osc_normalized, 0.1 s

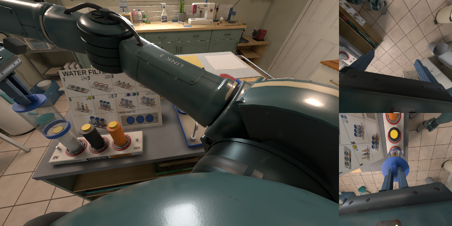R 565 33 1181, 0 0 -100, -89 46 0, 13. L 330 419 1206, 0 0 -100, 0 100 0, 110. Base. Head -45 46. Camera 86 -57 1404, 49 -49 -72, -71 -71 0

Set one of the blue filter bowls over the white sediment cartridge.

[0.003, -0.002, -0.138, 0.000, 0.000, 0.000, 0.99, 0.000, 0.000, 0.000, 0.000, 0.000, 0.000, -1.00, 0.000, 0.000, 0.000, 0.000, 0.000]
